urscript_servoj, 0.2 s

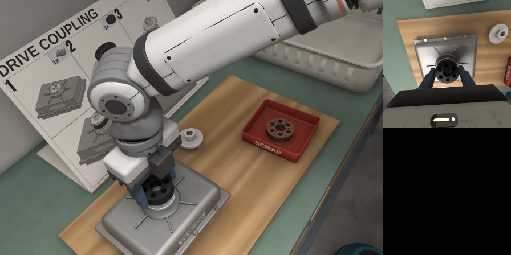R joints -35 31 89 0 60 34, 533 327 956, 0 0 -100, 1 -100 0, 57. Torso joints 436. Camera 253 501 1442, 48 -47 -74, -77 -63 -9
servoj([-0.6056, 0.5330, 1.5596, -0.0004, 1.0518, 0.5944])
rq_move(123)
set_torso([0.436])

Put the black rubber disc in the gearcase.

servoj([-0.6056, 0.5443, 1.5703, -0.0001, 1.0297, 0.5942])
rq_move(127)
